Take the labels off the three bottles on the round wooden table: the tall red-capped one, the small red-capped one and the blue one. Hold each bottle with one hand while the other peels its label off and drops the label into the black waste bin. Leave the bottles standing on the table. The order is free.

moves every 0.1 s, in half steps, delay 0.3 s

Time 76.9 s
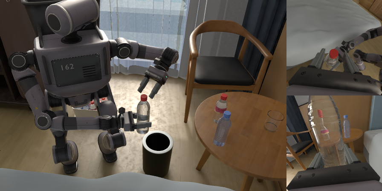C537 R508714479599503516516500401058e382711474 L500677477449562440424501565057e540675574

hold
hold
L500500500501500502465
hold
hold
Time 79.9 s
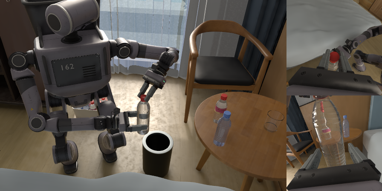C537 R499713477599504516516500401088e370712468 L499679476449561440424500565029e540674574

R474496498 L565494531500478500500
L581494540500474500500
L589492545502470499500
L594490546501468497500
R500500500 L594490546499468498500
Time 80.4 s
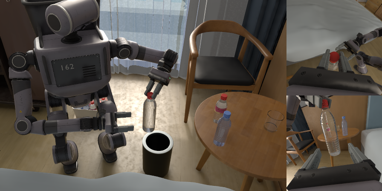C537 R486713475599504516516500401088e359714467 L513678483460561432414500551029e533687579

L594492546500468500500
L594492546500468500500
L594490546500468500500
L595492548500468500500
L595492548500468500500
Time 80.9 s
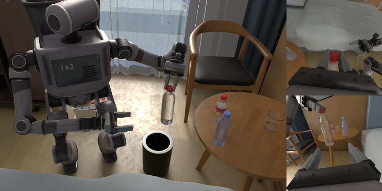C537 R486713475599504516516500401088e359714467 L539676495482561423403500523029e527694584

L595492548499468498500
L594492546499468498500
L595494548500468500500
L595494548500468500500
L597496547501468497500
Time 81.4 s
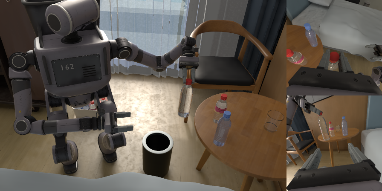C537 R486713475599504516516500401088e359714467 L562675507503561421400500497029e525695585

L597498547501468497500
L595498548499466498500
L595498548499466498500
L595496548499466498500
L596498550500466500500
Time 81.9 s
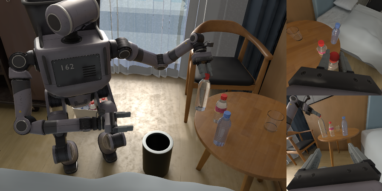C537 R486713475599504516516500401088e359714467 L587676521525562425405499468029e527691586

L595498548500468500500
L590500547501470497500
L580504541501472497500
L567508534501476497500
L550510525499484498500
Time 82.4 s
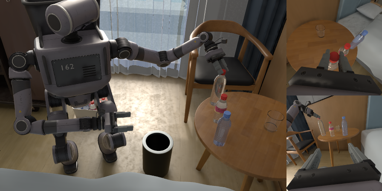C537 R486713475599504516516500401088e359714467 L615677535547562437421499439029e531684585

L534512516499490498500
L520512507
L508510502501498497500
L503506501499498498500
L500502500
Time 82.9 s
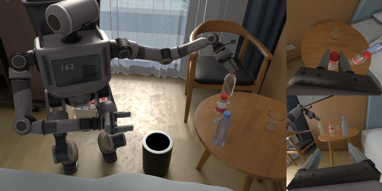C537 R486713475599504516516500401088e359714467 L627682542556562444430499429029e533681584

hold
hold
L499502498500500500528
hold
hold
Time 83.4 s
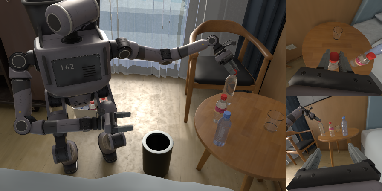C537 R486713475599504516516500401088e359714467 L628683542557561445430500428029e533682584

hold
hold
hold
hold
hold
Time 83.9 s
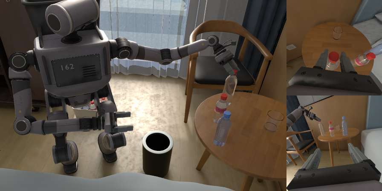C537 R486713475599504516516500401088e359714467 L627683542557561445430500428057e533682584

hold
hold
hold
hold
R500502500
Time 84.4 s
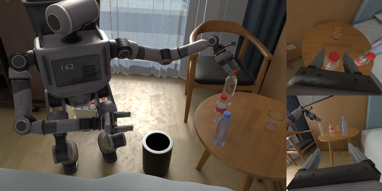C537 R486713475599504516516500401088e359714467 L627683542557561445430500428057e533682584

hold
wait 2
L496492505
L490484510
L484472516
L476460518500502500500
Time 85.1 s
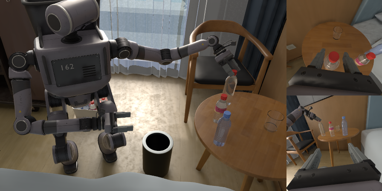C537 R486713475599504516516500401088e359714467 L627682542557561445430500428057e533682584

L468452508500504500500
L462452493500508500500
L456458470501514502500
L453466448501518502500
L453486432502522499500
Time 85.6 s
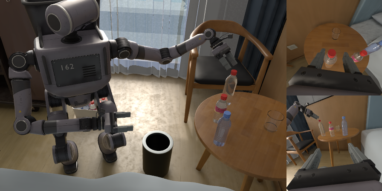C537 R486713475599504516516500401088e359714467 L619671544554561442427500431057e532682586

L454506425500524500500
L454530425501524502500
L457544430501524502500
L462550439500522500500
L469548448498520501500
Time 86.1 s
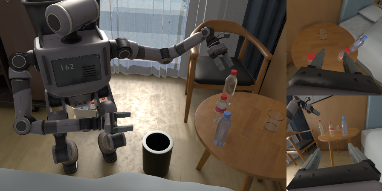C537 R486713475599504516516500401088e359714467 L606672525541562434415500447057e533682585

L478536464498514501500
L486524478500508500500
L492510490
L498504496500502500500
hold
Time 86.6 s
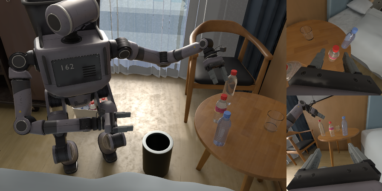C537 R486713475599504516516500401088e359714467 L600682514532562429409500459057e530687584

hold
L503504496500506500500
L506510490500512500500
L509522479500522500500
L511530471500528500500
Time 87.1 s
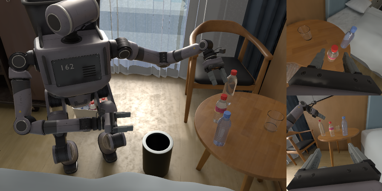C537 R486713475599504516516500401088e359714467 L600683514529562428407500462057e531687584

L513534465500528500500
L513534465500522500500
L509532467500512500500
L506530469500504500500
L504522475
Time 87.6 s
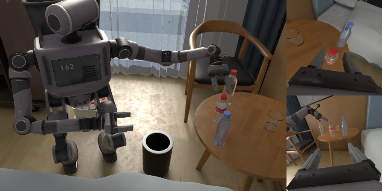C537 R486713475599504516516500401088e359714467 L603690506514563423402500483057e536681579

L503516485
L501508493
hold
hold
L501498502500500500465
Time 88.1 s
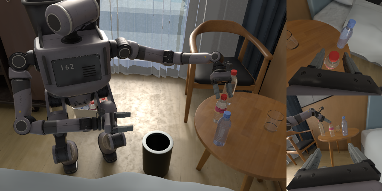C537 R486713475599504516516500401088e359714467 L604696501512563423401500484057e537680577

hold
hold
hold
hold
hold
hold
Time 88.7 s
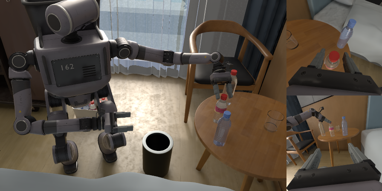C537 R486713475599504516516500401088e359714467 L604696501512563423401500484029e537680577

L500500500500500500493
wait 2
L500498500
L499494498
L495486496
L489478492
L479474487
L468472479500502500500
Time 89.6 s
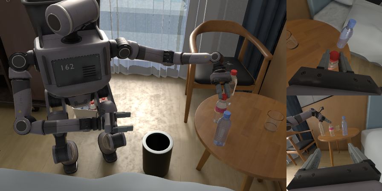C537 R486713475599504516516500401088e359714467 L604695500512563423401500484029e537680577

L453474469498504501500
L442476457497504499500
L433486448500504500500
L425490443500504500500
L422492440498504501500
